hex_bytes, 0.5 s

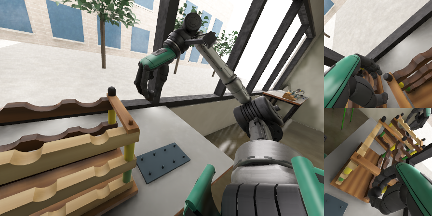R -13 126 340, 0 100 1, -85 0 -53, 17, tips 15 29 124, 24 62 125, 6 61 125, -10 42 56, -22 42 51. L -399 76 148, 0 100 0, 50 0 -86, 40, tips 15 -19 124, 23 -74 125, 6 -74 125, -10 -40 66, -22 -39 59. Base. Head -50 17. Camera 1218, 9 44 89, 98 -19 0

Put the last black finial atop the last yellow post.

B39BBC8067F6812579F7E80080080080080080080080080080080080080080080080080080080080080095A800800800800800800800800800800800800800800800800800800800800
